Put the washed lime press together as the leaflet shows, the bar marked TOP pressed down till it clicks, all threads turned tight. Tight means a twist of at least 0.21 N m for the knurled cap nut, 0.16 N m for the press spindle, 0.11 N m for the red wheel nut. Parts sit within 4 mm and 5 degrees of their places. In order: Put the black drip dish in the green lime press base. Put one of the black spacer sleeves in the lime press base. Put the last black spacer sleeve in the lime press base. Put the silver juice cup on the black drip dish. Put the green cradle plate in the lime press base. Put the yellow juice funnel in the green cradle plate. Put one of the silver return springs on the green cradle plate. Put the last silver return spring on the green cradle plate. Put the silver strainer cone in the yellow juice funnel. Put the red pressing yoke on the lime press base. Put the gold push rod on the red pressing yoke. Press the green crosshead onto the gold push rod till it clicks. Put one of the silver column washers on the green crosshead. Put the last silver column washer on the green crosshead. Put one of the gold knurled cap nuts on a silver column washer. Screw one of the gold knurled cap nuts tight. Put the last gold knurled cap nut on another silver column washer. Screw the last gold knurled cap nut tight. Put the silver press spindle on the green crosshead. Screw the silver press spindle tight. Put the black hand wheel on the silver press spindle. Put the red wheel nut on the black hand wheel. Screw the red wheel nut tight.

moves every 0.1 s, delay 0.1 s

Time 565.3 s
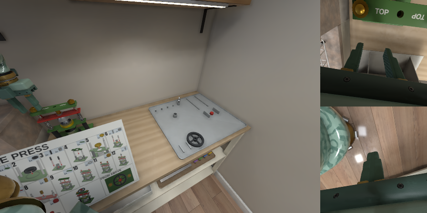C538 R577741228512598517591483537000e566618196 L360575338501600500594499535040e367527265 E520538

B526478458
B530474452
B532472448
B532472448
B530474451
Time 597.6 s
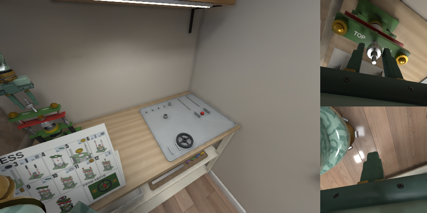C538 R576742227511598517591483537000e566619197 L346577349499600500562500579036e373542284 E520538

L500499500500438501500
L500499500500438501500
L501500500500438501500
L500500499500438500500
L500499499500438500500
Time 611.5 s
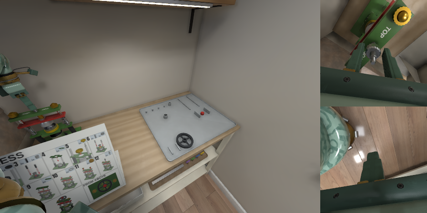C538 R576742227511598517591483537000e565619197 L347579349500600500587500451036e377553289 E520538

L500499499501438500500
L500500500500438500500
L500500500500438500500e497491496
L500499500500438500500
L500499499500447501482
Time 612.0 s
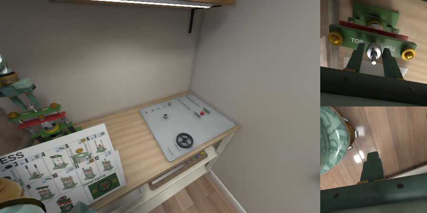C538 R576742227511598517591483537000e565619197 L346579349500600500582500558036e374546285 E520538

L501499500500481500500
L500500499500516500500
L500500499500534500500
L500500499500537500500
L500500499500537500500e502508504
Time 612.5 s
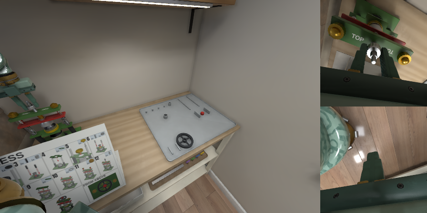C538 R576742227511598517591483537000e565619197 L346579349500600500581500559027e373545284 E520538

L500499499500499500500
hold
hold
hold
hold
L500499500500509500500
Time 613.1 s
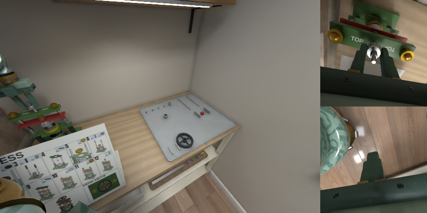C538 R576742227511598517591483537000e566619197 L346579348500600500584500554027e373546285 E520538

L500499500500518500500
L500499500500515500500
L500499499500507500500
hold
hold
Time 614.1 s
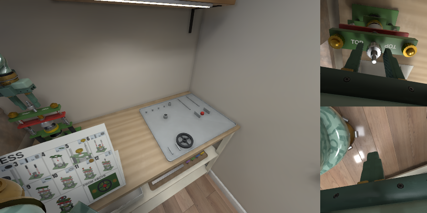C538 R576742227511598517591483537000e566619197 L346579348500600501592500539040e374547285 E520538

L500496500
L501488500
L501479501
L501472501
L500475501
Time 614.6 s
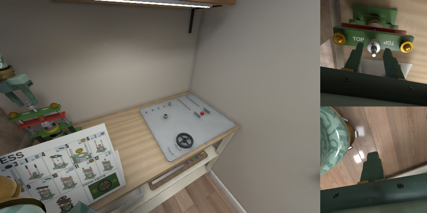C538 R576742227511598517591483537000e566619197 L346573349500600501592500539040e375546287 E520538

L500486500
hold
hold
hold
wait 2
L501500500
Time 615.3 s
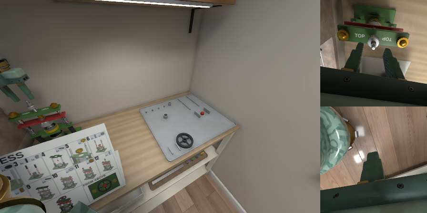C538 R576742227511598517591483537000e565619197 L346568349500600500592500539040e376543290 E520538

hold
hold
L500499500
hold
B499496499
B498487498
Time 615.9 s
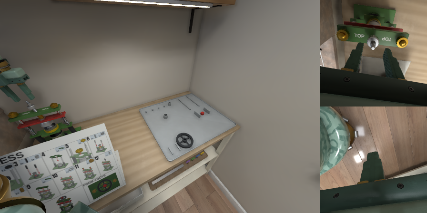C538 R576742227511598517591483537000e566619197 L347568349500600500592500539040e376543290 E520538

B496476496
B494471495
B495475496
B497486498
L496503502500500500500
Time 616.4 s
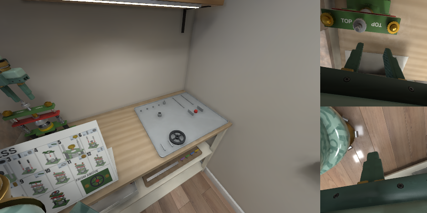C538 R576742228511598517591483537000e564619197 L346567349500600501592500539040e375543291 E520538

hold
hold
hold
hold
hold
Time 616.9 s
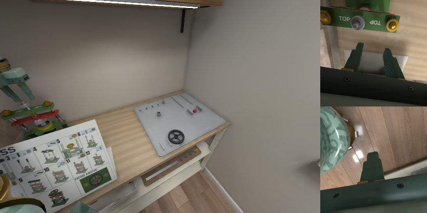C538 R576742228511598517591483537000e565619197 L347568349500600501592500539040e376543290 E520538

L501491501500501500500
L503481502
L504475502500501500500
L505477503500502500540
L519481510500505500540
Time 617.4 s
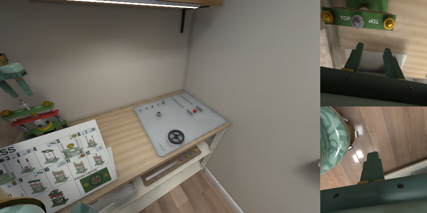C538 R576742227511598517591483537000e565619197 L348562350500600500593500538040e377538291 E520538

L537486518500507500540
L548496521500508500530e505494504
L551507520500507500500e503498503
L551515517500507500500e502502503
L552518515500507499500
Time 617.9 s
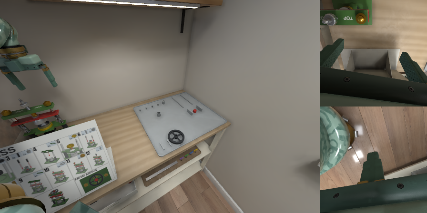C538 R576742227511598517591483537000e565619197 L365558358500600501596500527110e379533293 E520538

L553520514500506499500
L553521513500506499500
L552522511500506499500
L551523509500506499500
L551523508500505499500
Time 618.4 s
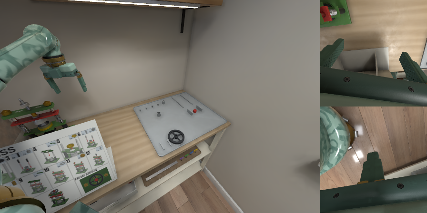C538 R576742227511598517591483537000e565619197 L392568365500600500599500516110e382536298 E520538

L552523507500505499500
L552524506500505499500
L552524504500506499500
L552524503500506499500
L551524502500505500500
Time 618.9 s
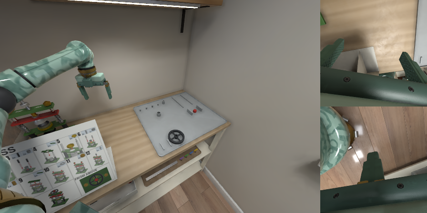C538 R576742227511598517591483537000e565619197 L419580369500600500600500506110e389539305 E520538

L551524501500505500500
L552523499501505499500
L552523498501505499500
L551523498500505500500
L551523497500506500500
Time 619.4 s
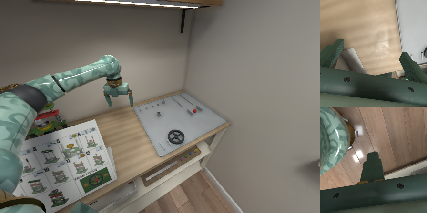C538 R576742227511598517591483537000e566619197 L446593370500600500600500497110e401545314 E520538

L551523496500505499500
L551523494500505499500
L551523493501505500500
L551523492501506500500e536510510
L551523492500506499500
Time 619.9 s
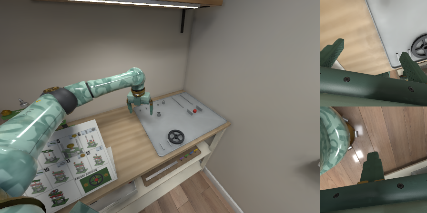C538 R576742227511598517591483537000e566619197 L473605368500600500599500488110e418551322 E520538

L550523491500506499500
L550523489500505499500
L550522488501506500500
L550523488501506500500
L549523487501507500500
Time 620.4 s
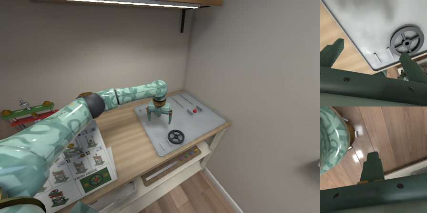C538 R576742227511598517591483537000e565619197 L500617363500600499597500477110e439558324 E520538

L546524486501507499500
L539523487501508499500
L529521490500508499500
L516512494500505500500
L505504498
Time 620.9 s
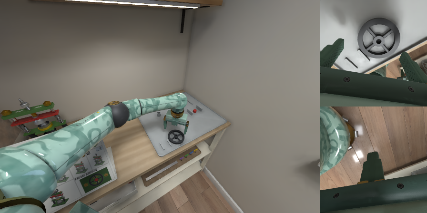C538 R576742227511598517591483537000e565619197 L521630357500600499593500464110e460565320 E520538

hold
hold
hold
L501511500
L501523499
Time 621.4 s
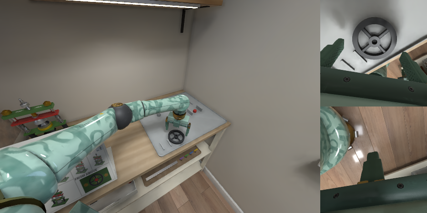C538 R576742227511598517591483537000e565619197 L523631357500600499593500463110e462565320 E520538

L501527499
L500523500
L500517499
L500511500
L500505500
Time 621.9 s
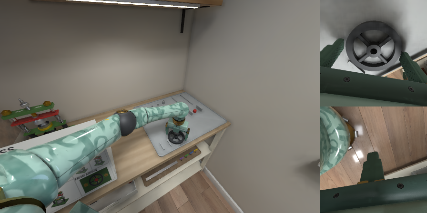C538 R576742227511598517591483537000e565619197 L523642356500600499593500463110e466571316 E520538

hold
hold
L500499500501501500496
hold
L500500500500500500496
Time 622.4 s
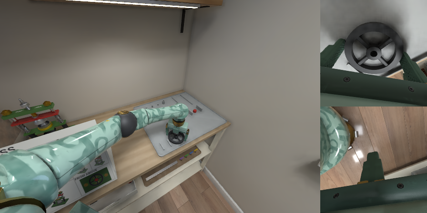C538 R576742227511598517591483537000e565619197 L523644357500600500593500463106e466571316 E520538

hold
L500500499500500500496
hold
L499499500500500500496
L499495500
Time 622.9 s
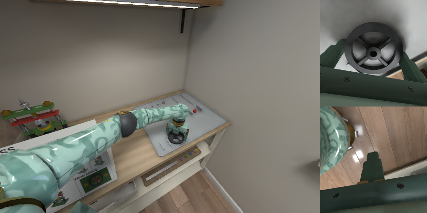C538 R576742227511598517591483537000e565619197 L523644356500600500593500463102e466571316 E520538

L500490500500500499505e495493505
L500484500
L499481500
L500486500
hold
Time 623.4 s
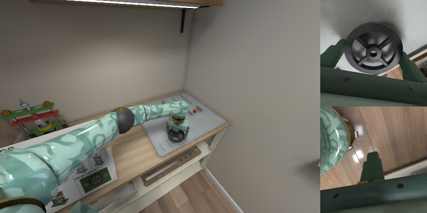C538 R576742227511598517591483537000e565619197 L523638357501600500593499463101e463568318 E520538

hold
hold
L492487502500494501500
L482474504500487501500
L469466506500484500500
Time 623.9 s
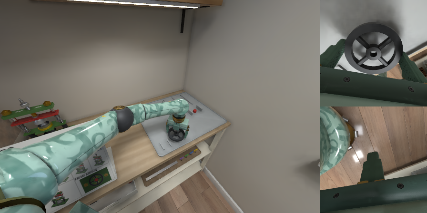C538 R576742227511598517591483537000e565619197 L522635357500600500594500465101e462567319 E520538

L460466507499484500500
L454467508499485500500
L452469508499486501500
L451471507499487501500
L450472506499487501500e457479500
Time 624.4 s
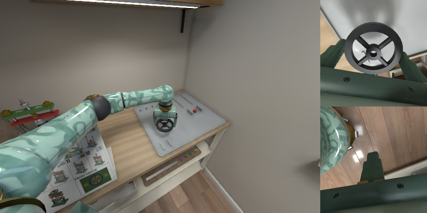C538 R576742227511598517591483537000e565619197 L502619360501600501600499492101e440559324 E520538

L449473505499488501500
L449474505500488500500
L449475504500488500500
L448475504499488501500
L448475503499489501500
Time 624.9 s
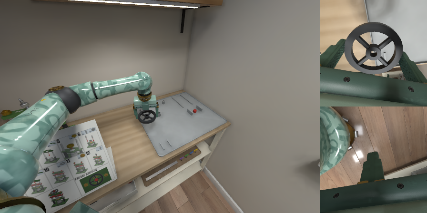C538 R576742227511598517591483537000e565619197 L477605363501600501599499514101e417549321 E520538

L448476502499489500500
L448477502500489500500
L447477502500489501500
L447477501499489501500
L447478500499489500500
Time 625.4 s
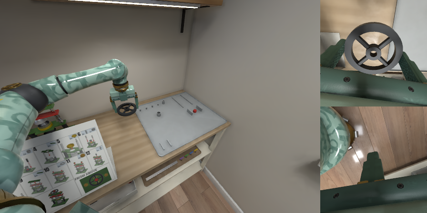C538 R576742227511598517591483537000e566619197 L450593364500600501594499534101e399543313 E520538

L447478500500489500500
L447479499500489501500
L447479498500489501500
L447480498500489501500
L447480498500489500500
